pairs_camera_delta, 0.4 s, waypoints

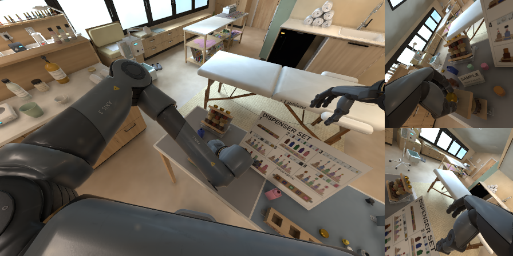R 468 -56 461, 0 60 80, 9 -79 60, 68, tips 17 4 124, 27 89 125, 6 89 125, -16 89 121. L 94 129 579, -16 62 77, 15 78 -60, 21, tips 16 -27 123, 25 -64 125, 6 -65 125, -14 -43 57. Base. Camera 1580, 0 -61 -79

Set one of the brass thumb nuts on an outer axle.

R: position x=+0 y=-1 z=+1 rotation rx=+0.0 ry=-0.2 rz=+0.3 grip=-1 thumb thumb_x=+0 thumb_y=+0 thumb_z=+0 index index_x=+0 index_y=+1 index_z=+0 middle middle_x=+0 middle_y=+0 middle_z=+0 ring ring_x=+0 ring_y=+0 ring_z=+0 | L: position x=+0 y=+1 z=+2 rotation rx=-0.1 ry=+0.2 rz=+0.5 grip=-15 thumb thumb_x=+1 thumb_y=-13 thumb_z=-3 index index_x=+0 index_y=+6 index_z=-2 middle middle_x=+0 middle_y=+6 middle_z=-2 ring ring_x=+0 ring_y=+0 ring_z=+0
